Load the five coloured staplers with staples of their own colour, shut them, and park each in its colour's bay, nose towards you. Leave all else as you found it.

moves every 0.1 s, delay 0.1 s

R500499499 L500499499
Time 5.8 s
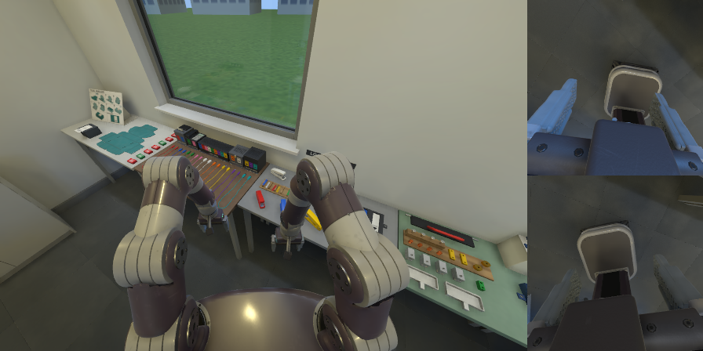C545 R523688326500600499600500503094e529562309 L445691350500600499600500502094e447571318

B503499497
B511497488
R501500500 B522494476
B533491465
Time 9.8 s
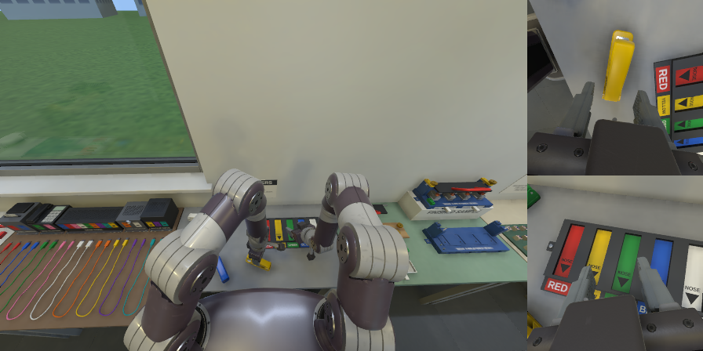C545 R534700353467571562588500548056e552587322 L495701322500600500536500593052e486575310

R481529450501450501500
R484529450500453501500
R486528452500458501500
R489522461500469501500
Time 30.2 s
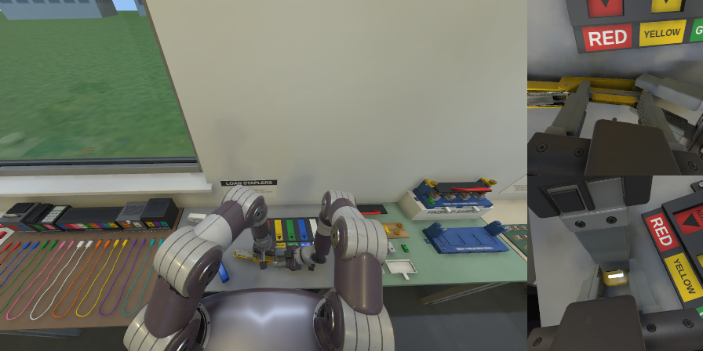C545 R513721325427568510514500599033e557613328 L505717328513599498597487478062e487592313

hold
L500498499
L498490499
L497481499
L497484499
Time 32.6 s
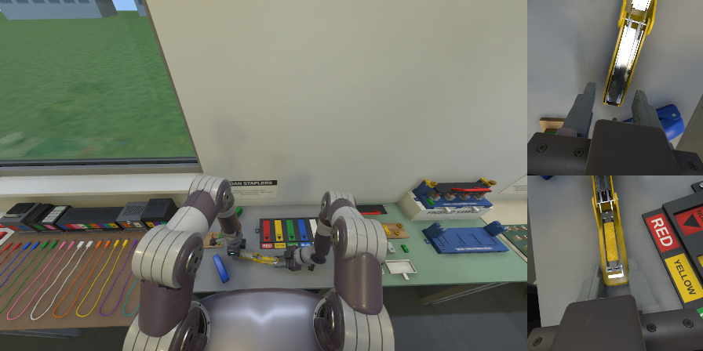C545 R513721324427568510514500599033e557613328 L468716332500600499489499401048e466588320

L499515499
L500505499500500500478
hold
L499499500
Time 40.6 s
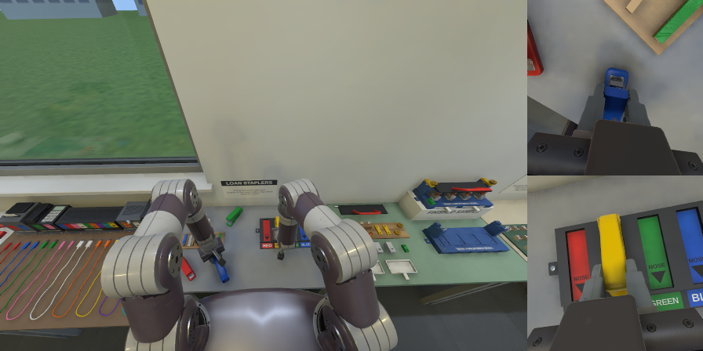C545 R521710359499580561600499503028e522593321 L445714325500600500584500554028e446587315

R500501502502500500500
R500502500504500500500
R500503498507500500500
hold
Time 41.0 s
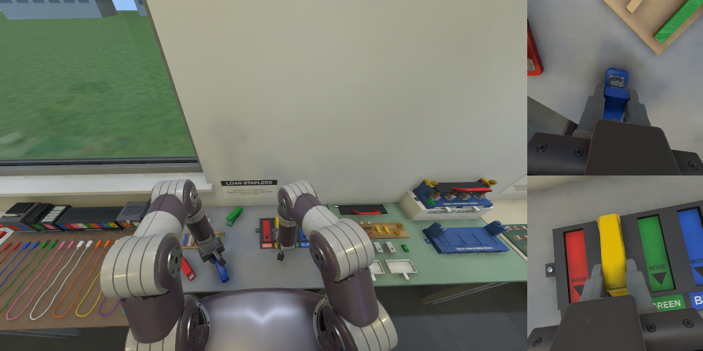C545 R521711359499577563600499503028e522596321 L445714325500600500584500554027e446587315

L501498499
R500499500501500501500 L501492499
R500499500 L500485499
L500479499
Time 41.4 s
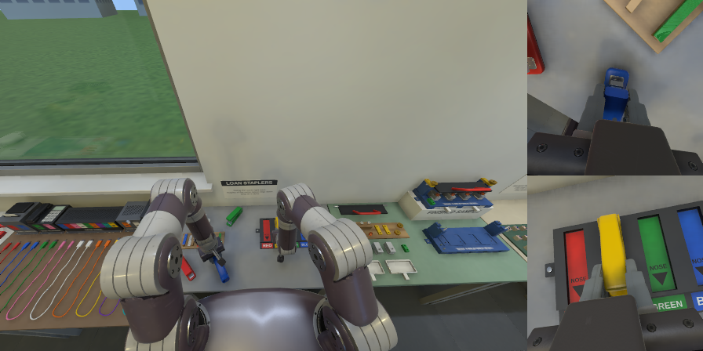C545 R521712359499575566600499503028e522598321 L446712325500600500584500554027e446586315

L500477499
L501484499
hold
hold
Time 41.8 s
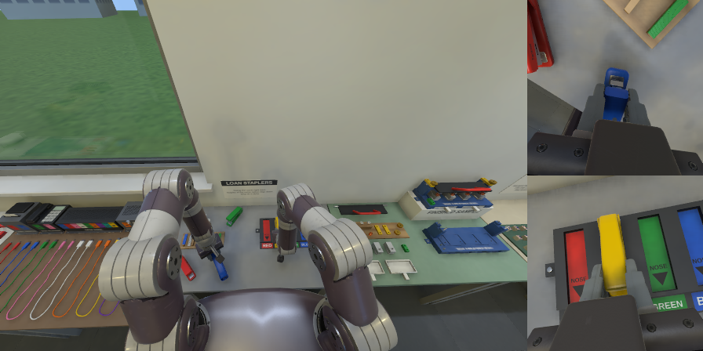C545 R521712359499576566600499503028e522598321 L445705325500600500584500553027e446578315

L500499499
hold
R500500499
R500502499501500500513
R500502499
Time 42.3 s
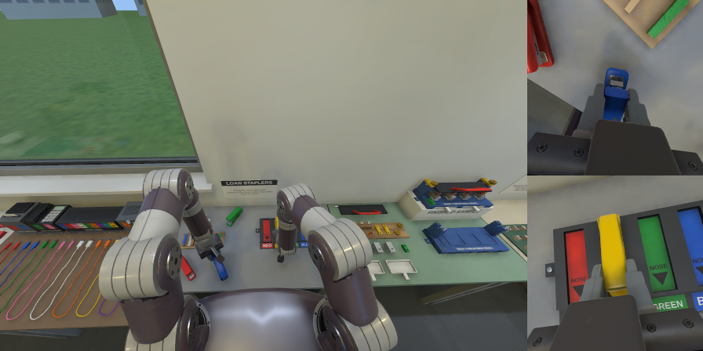C545 R521712359499575566600499503033e521598321 L445705325500600500584500554027e446578315

L503499499500502500500
L517499500500512500500
R501498496 L534499500500524500500
R502489486 L547499500500537500500
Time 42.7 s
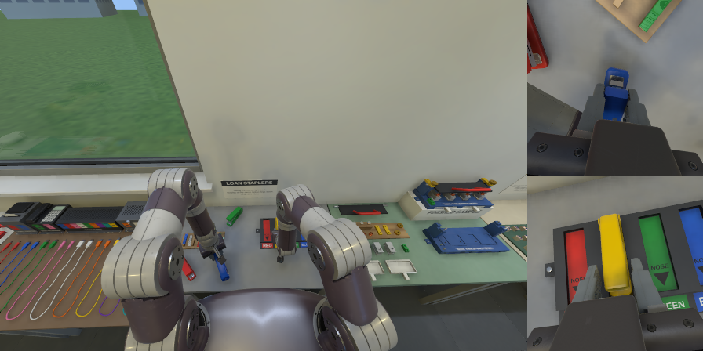C545 R521713359499575566600499503041e522599321 L450705325500600500590500544027e449578315

R503481476500497500500 L552498500500546500500
R503487471501484499500 L551498500500550500500
R502498471502470500515 L548498501500550500500
R501506471503459501500 L546498502500550500500
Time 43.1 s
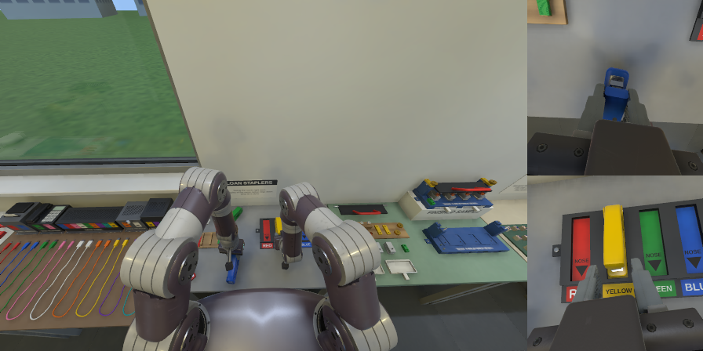C545 R522708350489575566598498518041e523595319 L470705325500600500598500480027e465578316

R500510471503453501500 L546498502500551500500
R500512470503450502500 L546499500500551500500
R501512469502450503500 L546499499500551500500
R503512467501451503500 L548499500500550499500
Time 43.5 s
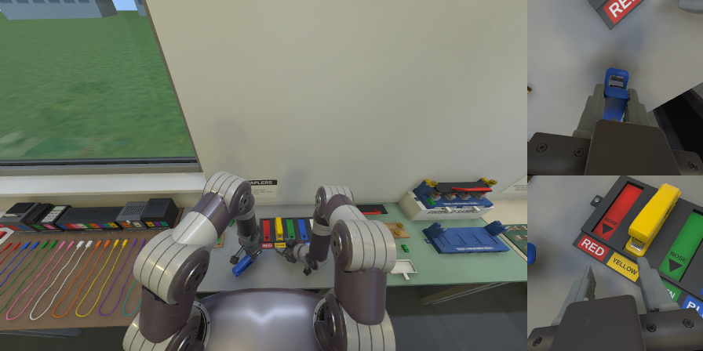C545 R520712338448571547567499574056e548601323 L488705325500600500560500420027e479579312

R505512466501454502500 L549500499500549499500
R507512470501466501500 L547507500500544499500
R506511476500481500500 L541516500500536500500
R503506486499492500500 L525521499500521500500
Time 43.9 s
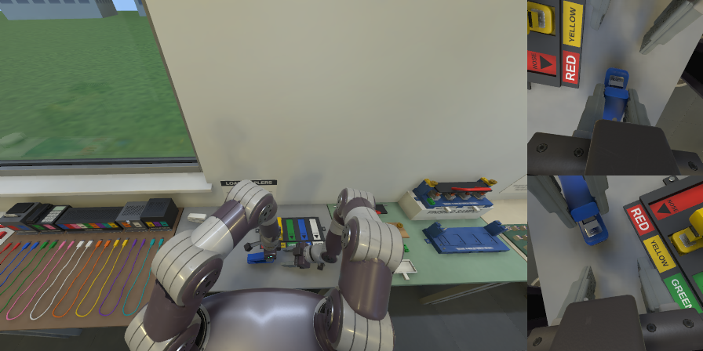C545 R522716326428568514518499598056e566607325 L508708326500600500499500400027e491582308

L509520499500508499500
L500512500
hold
R499500499
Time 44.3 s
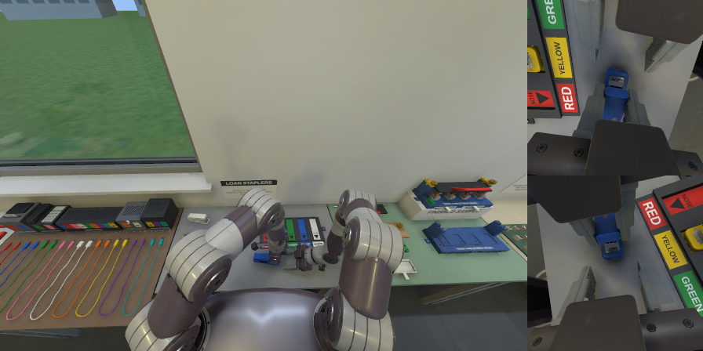C545 R523717323428568510514500599056e568609325 L512714326500600500486500401028e496590309

hold
hold
hold
hold
R498499499
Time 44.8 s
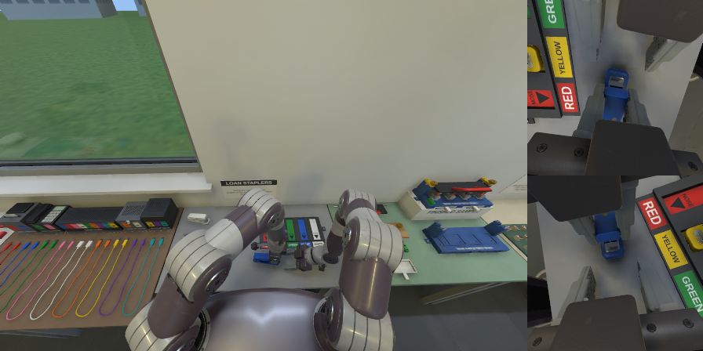C545 R523718323428568510514500599056e568609325 L512714326500600500486500401027e496590309

hold
hold
hold
R489502501500500500490
R479505502
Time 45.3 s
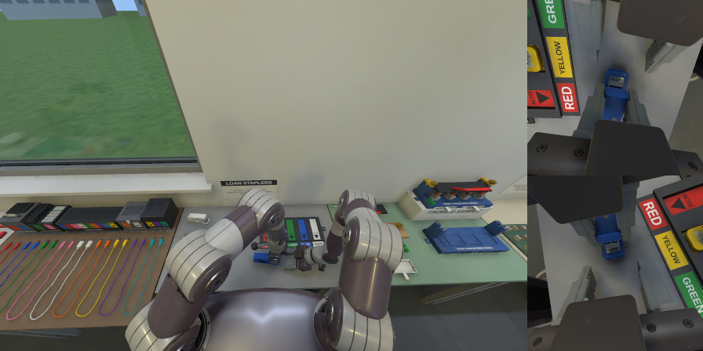C545 R522718323428568510514500599056e567609325 L512714326500600500486500401027e496590309

R475505502
R479504502
R487503501
R493502500
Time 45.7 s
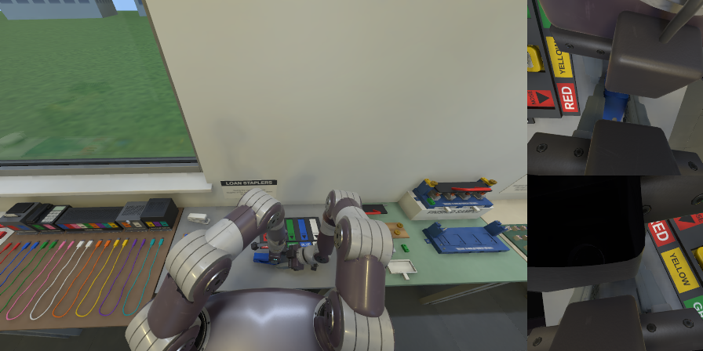C545 R514720324428568510514500599046e558611327 L512714326500600500486500401027e496590309

hold
R498500499
hold
R499500499501500500460
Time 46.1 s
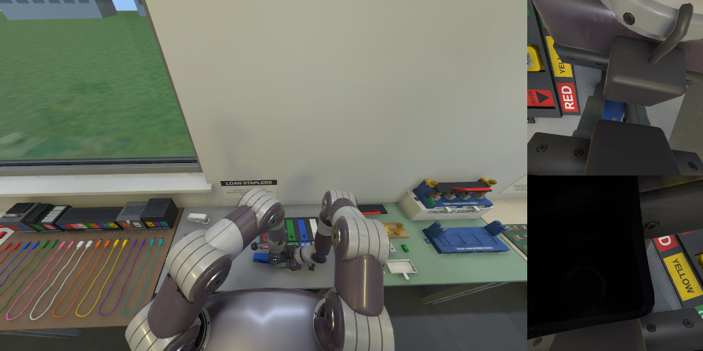C545 R513721325428568510514500599045e556612327 L512714326500600500486500401027e496590309

R499500500501500500460
R499499499500500500465
hold
hold
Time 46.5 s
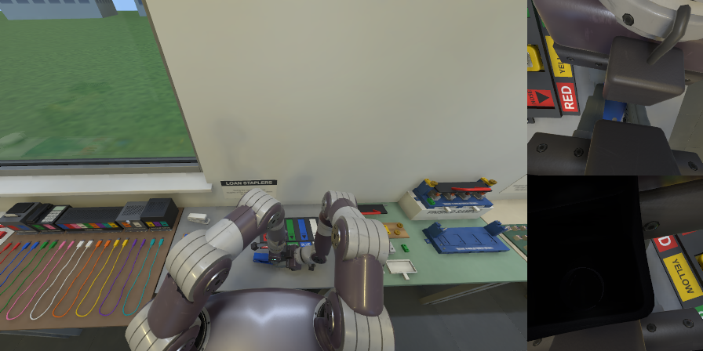C545 R513721325428568511514500599035e556612327 L512714326500600500486500401027e496590309

hold
hold
hold
R499499499
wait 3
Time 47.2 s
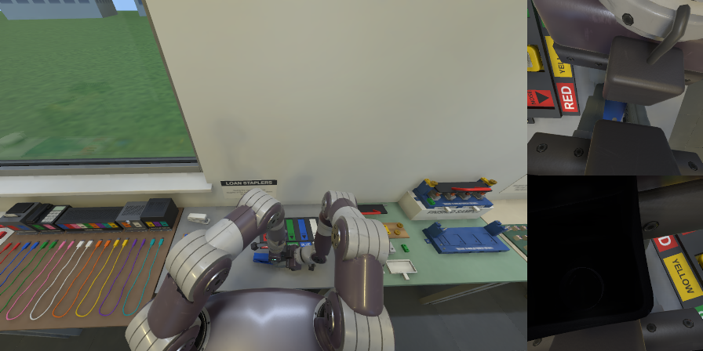C545 R513721325428568511514500599035e556612327 L512714326500600500486500401027e496590309

hold
hold
hold
hold
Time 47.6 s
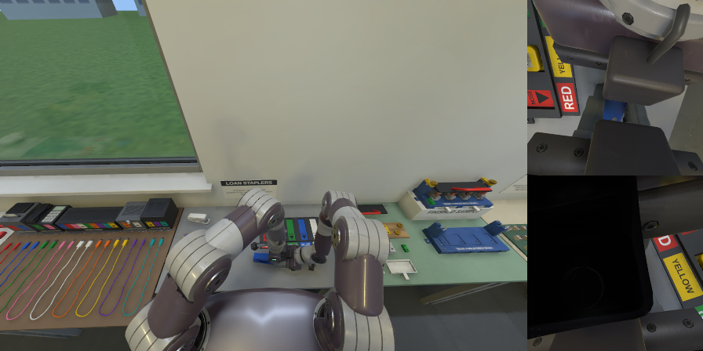C545 R513721325428568510514500599035e556612327 L512714326500600500486500401027e496590309

hold
hold
hold
hold
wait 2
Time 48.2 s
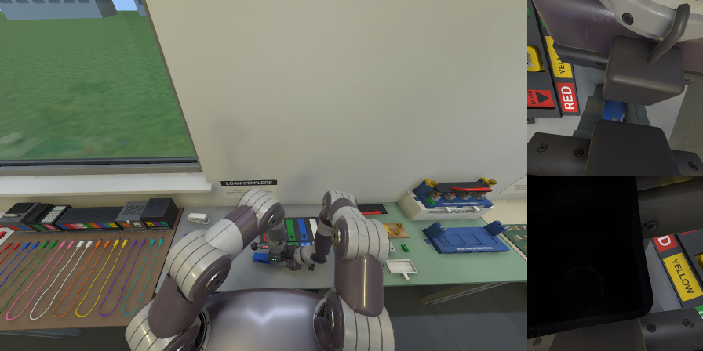C545 R513721325428568511514500599035e556612327 L512714326500600500486500401027e496590308

hold
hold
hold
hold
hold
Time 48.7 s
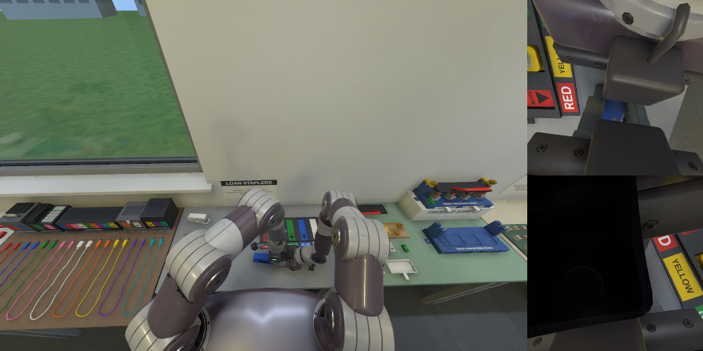C545 R513721325428568510514500599035e556612327 L512714326500600500486500401027e496590309

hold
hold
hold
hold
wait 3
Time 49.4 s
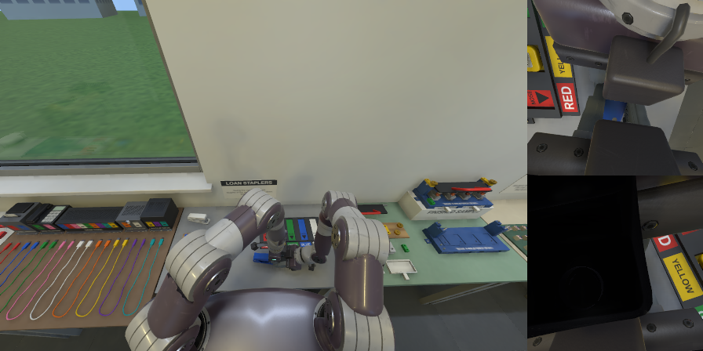C545 R513721325428568510514500599035e556612327 L512714326500600500486500401027e496590309

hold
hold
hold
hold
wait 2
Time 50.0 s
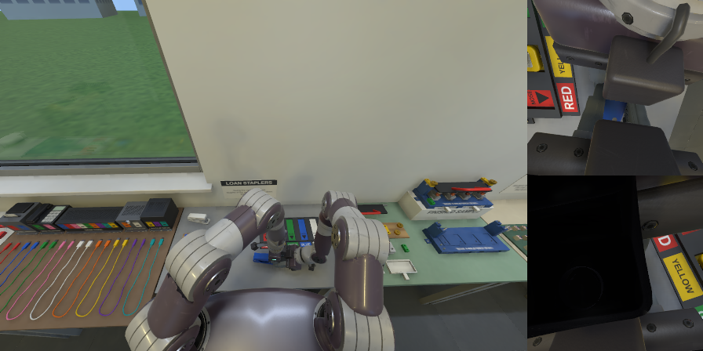C545 R513721325428568510514500599035e556612327 L512714326500600500486500401027e496590308

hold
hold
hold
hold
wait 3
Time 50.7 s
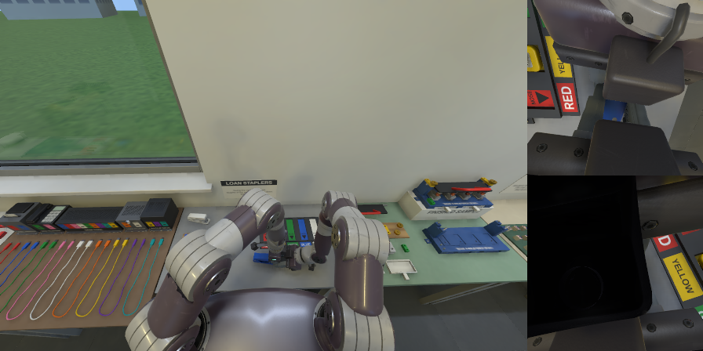C545 R513721325428568510514500599035e556612327 L512714326500600500486500401027e496590308

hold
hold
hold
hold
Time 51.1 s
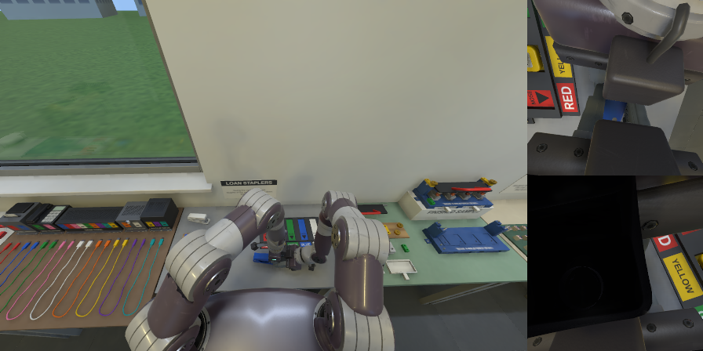C545 R513721325428568510514500599035e556612327 L512714326500600500486500401027e496590309

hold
L500496499500500498500
R499500499 L499492499499500495500
L498487500499500491500
L496483500499500488509
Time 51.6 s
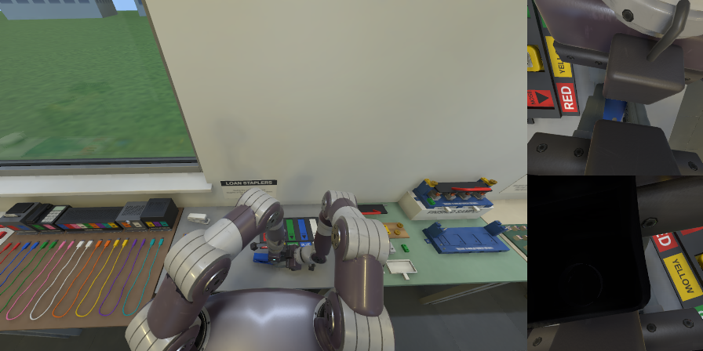C545 R512720325428568510514500599035e556611327 L512714325502600499486500401027e495590309

L493477501499500488500
L490471502498500491500
R499500499500500500510 L499499499500500500500
R497494499 L502510498501500503500
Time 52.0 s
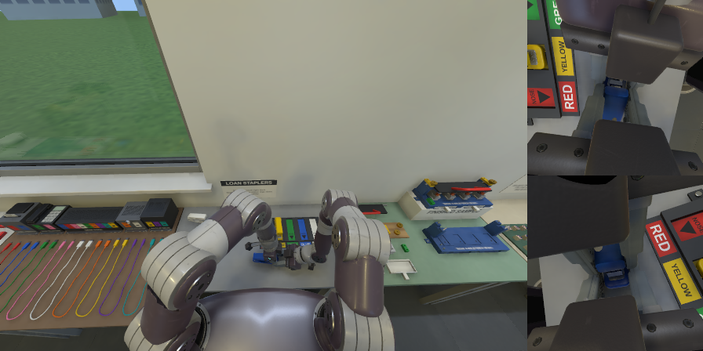C545 R512719325427567510514500599033e556611327 L510709326516599498486500401028e486587306

R499495499
R500499500501500500490
R499499499
R499499499500500500514
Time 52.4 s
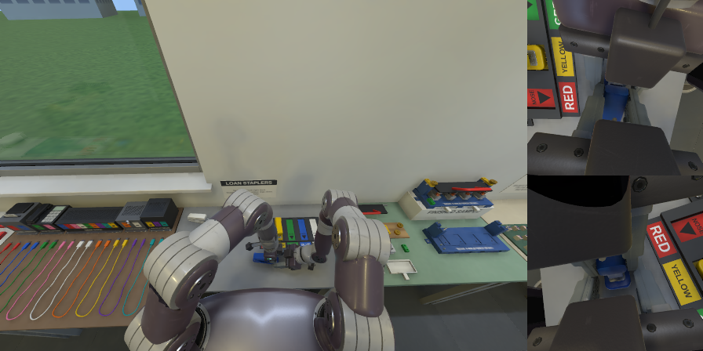C545 R511718325426566511514499599036e556610327 L511712325513599499486501401028e488589307

R500500499
R502502499
R503503499500500499500 L500500499500500503500
R503504499 L500502499500500505500
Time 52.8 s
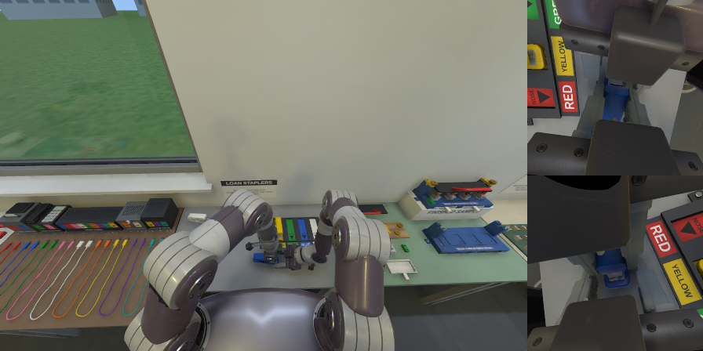C545 R512719324426566510514500599050e557611327 L511712325513599499486501401028e488589307

R502504499500500498500 L501503499501500507500
R501504499 L501503500501500508500
R500502499500501499500 L501502499501500506500
L500501499501500504500
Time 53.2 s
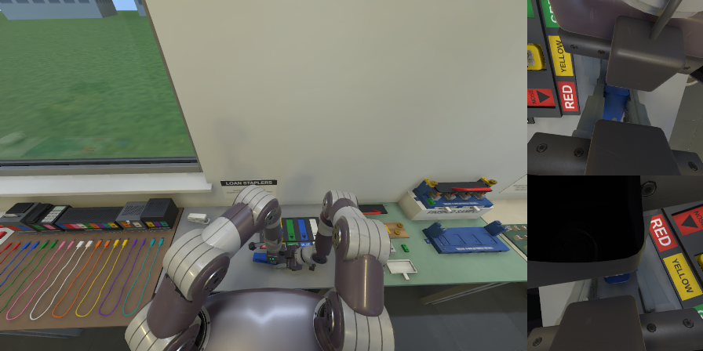C545 R513721324427568510514499599050e557612327 L511713326504600499486500401028e495589310

hold
L500500499500500501500
hold
hold
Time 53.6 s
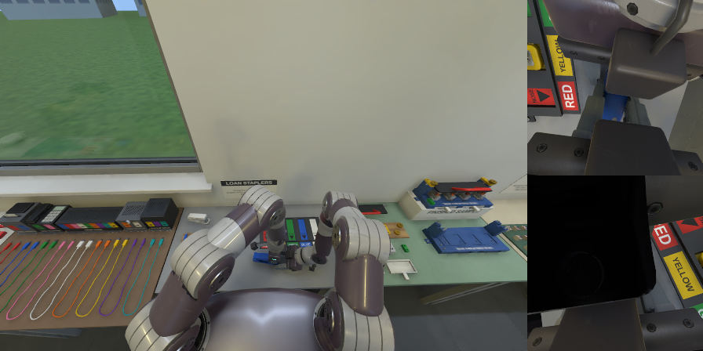C545 R513721324428568511515499599050e557612327 L512714326500600500486500401028e498589310

R499500499
R499501499500500500460 L499500499500500500490
R499501499500500500460
R499500499500500500460
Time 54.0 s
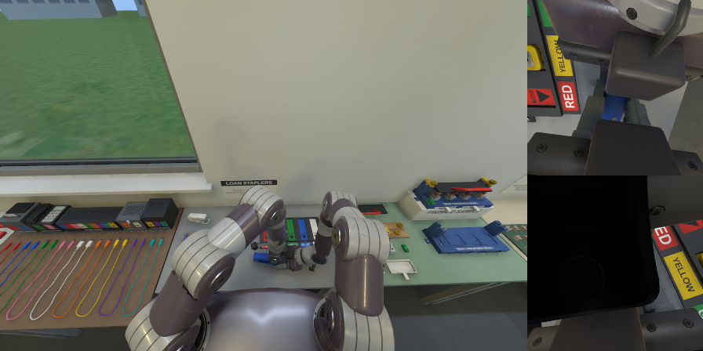C545 R513721324428568511515500599044e557613327 L512714326500600500486500401028e498589310

R499499500500500499490 L499499500
R499499499500500499490
R499499499500500500490
hold
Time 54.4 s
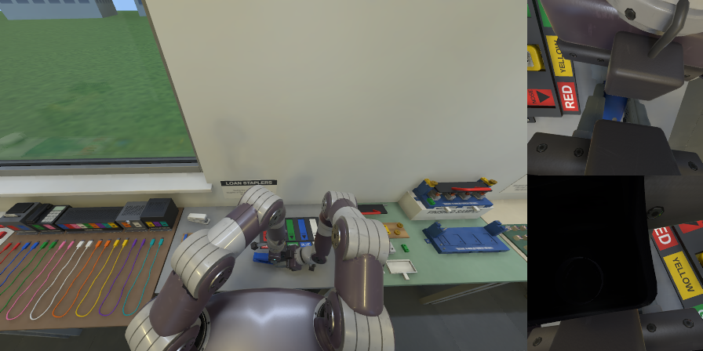C545 R513721325428568511514500599033e556612327 L512714326500600500486500401027e497589310

hold
hold
hold
R499500499 L499497498500500498500
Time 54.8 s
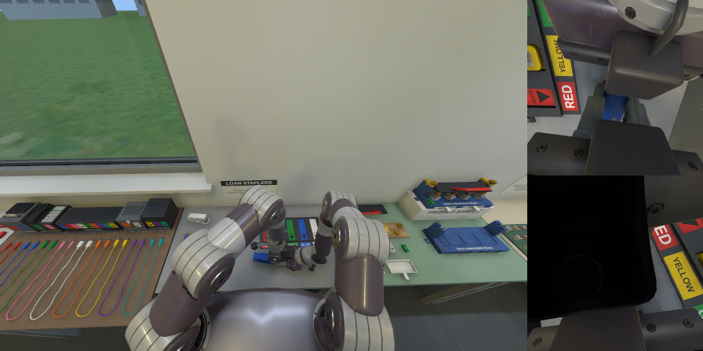C545 R513721324428568511514500599033e557613327 L512714326500600500486500401027e498589310

L498494499500500495500
L497491499499500492500
L495487500499500490509
L492482500499500491500e474488494
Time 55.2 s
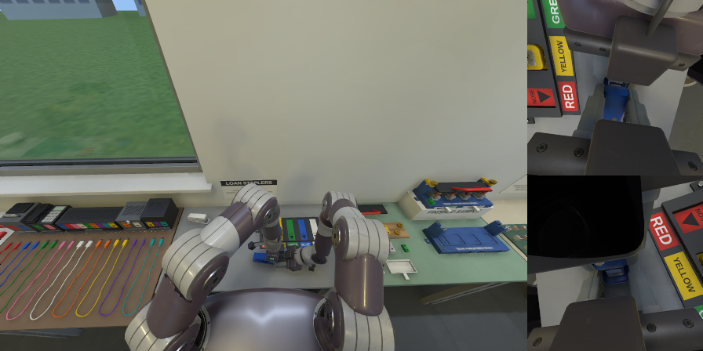C545 R513721324427568510514500599033e557613327 L511712325509600498486500401027e494588310

L489478500499500494500
L484476501500500498500
L478474502500500501500
L470475503501500504500
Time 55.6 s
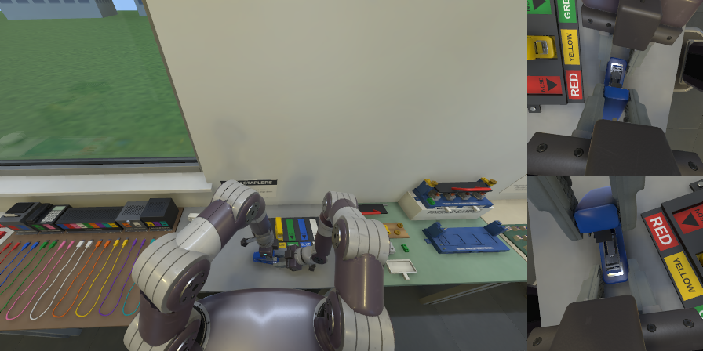C545 R513721324427568511514500599033e557613327 L506703326517599498486500401028e484582307

R500501499 L462479504501500505500
L455487505501500506500
L452495505501500506500
L452505505501500506500
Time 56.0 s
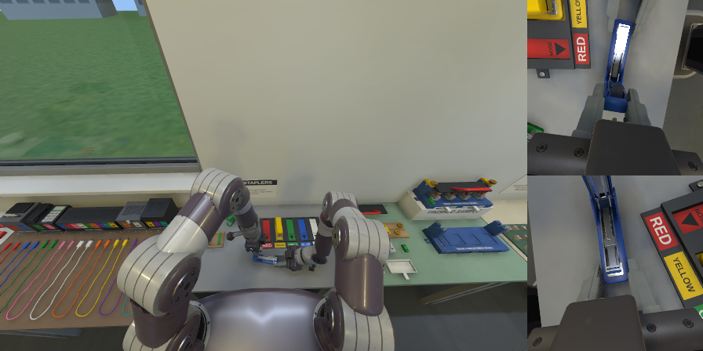C545 R513721325427568511514500599033e557613327 L491696329511599498486500401028e476573308

L454513505501500507500
L460521504501500507500
L465526503501500506500
L473531502501500505500
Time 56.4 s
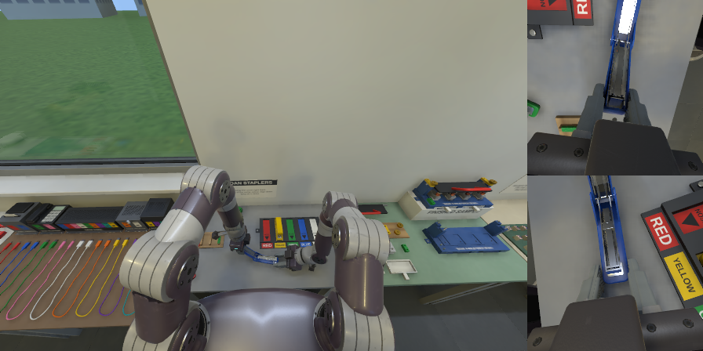C545 R513721325427568510514500599033e557613327 L474702331504600499486499401028e467575314

L480533501501499504500
L487532499
L494529498
L499524497
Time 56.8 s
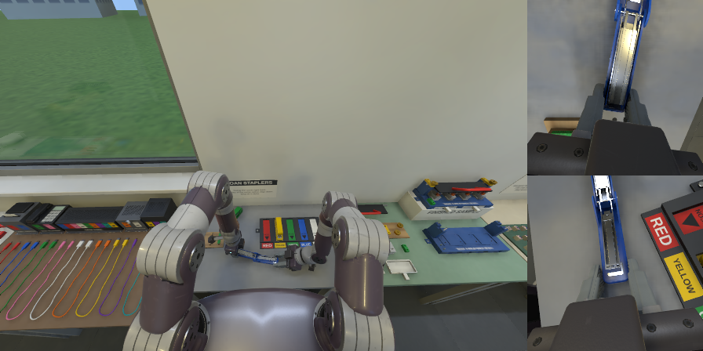C545 R513721324427568510514500599033e557613327 L467715332500600499486499401028e465587322

L501517497
L501509498
L501504498500500500519
hold
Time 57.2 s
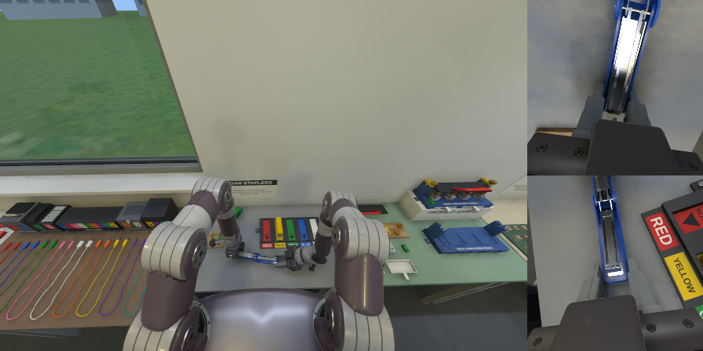C545 R513721325427568510514500599033e557613327 L467721332500600500486500401028e465594324

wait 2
L500499499
hold
L499498499
L494491500
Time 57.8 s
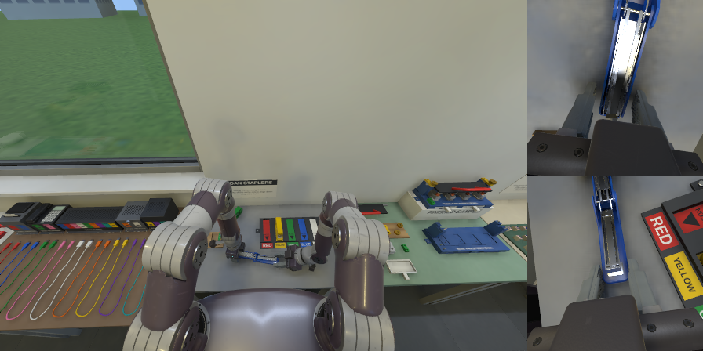C545 R513721324427568510515500599033e557613327 L467722332500600500486500401048e465595324

L487483501500499500500
L477475503500496500500
L468472504500491500500
L459478508500480500500
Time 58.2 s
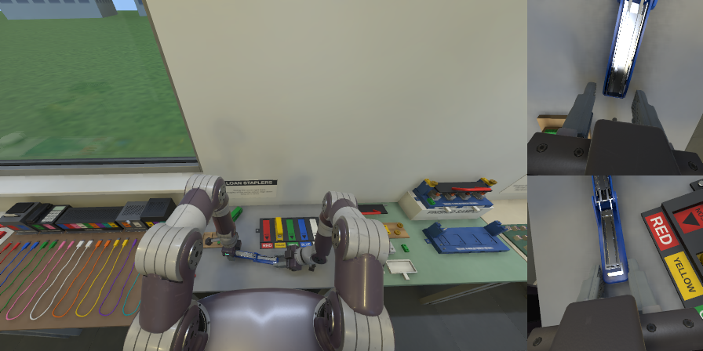C545 R513721324427568510514500599033e557613327 L462716333500600500488500401048e460589323

L453487511500469500479
L454494511500465500500
L461497509500467500500
L466498508500469500500
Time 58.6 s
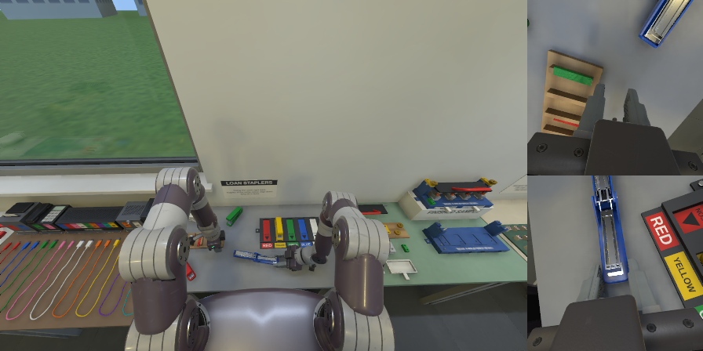C545 R513721324427568510514500599033e557613327 L444709337501600500526500403027e445583322

L465499508499467501500
L458499511500460501500
L452499513500454501500
L449498514500452500500
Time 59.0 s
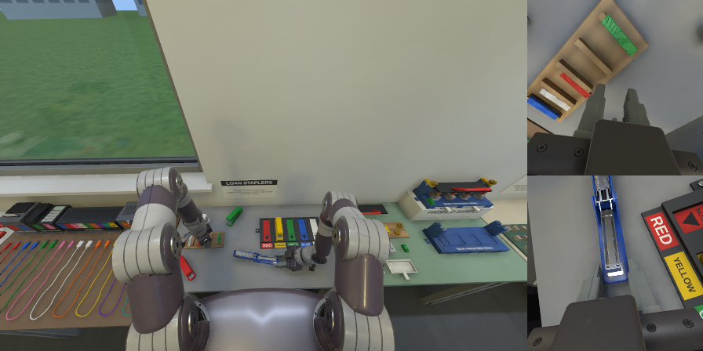C545 R513721324427568510514500599033e557613327 L429709341500600500569500428027e433584322

L448498514500454500500
L449499514500459501500
L456501512500468501500
L469504509500480501500
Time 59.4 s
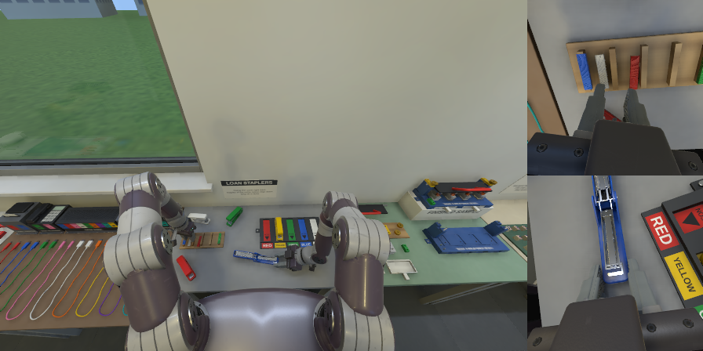C545 R513721324428568510514500599033e558613327 L408709348501600500599499485027e420588320

L483505505500489501500
hold
L499500500
hold
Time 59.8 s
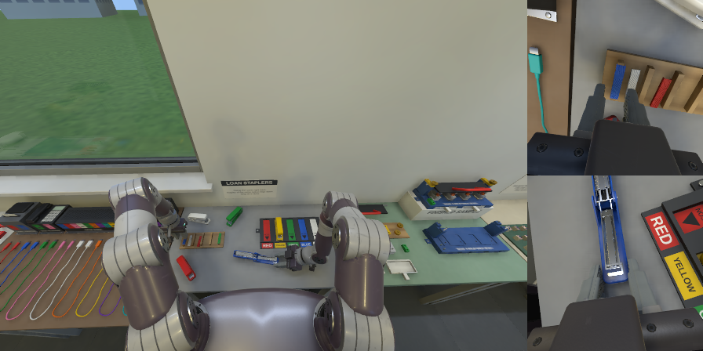C545 R514721324428568510514500599033e558613327 L399710350500600499600500505027e416592320

hold
hold
L501499499
L502499499
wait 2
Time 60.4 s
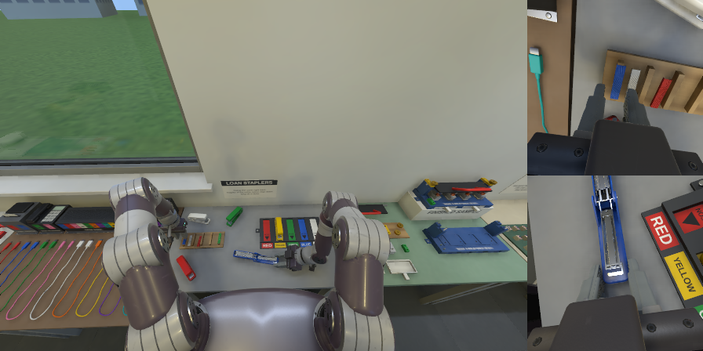C545 R513721324428568510514500599033e558613327 L399710350500600499600500505027e416592320

hold
L502508501
L502517502
L501518501
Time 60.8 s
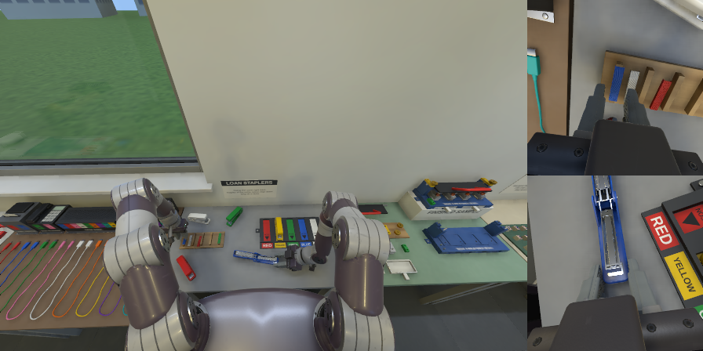C545 R513721324428568510514500599033e557613327 L399713351500600499600500505027e416593320

L501513500501500500500
L501508499
L501504499
hold
